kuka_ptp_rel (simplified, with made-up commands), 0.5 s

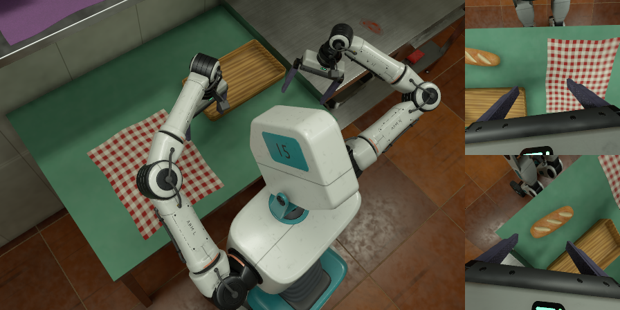R joints 38 106 -13 115 -59 98 -101, 310 -404 125, 9 19 -98, 82 55 18, 128. L joints 124 -3 -97 64 -56 98 -113, 436 -62 173, 0 0 -100, 0 100 0, 128. Torso joints 243. Base. Camera -26 396 1235, 27 -37 -89, -71 -70 7

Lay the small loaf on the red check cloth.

R: PTP_REL {A1 23.84, A2 -6.94, A3 -21.26, A4 2.39, A5 -1.20, A6 1.46, A7 24.78}
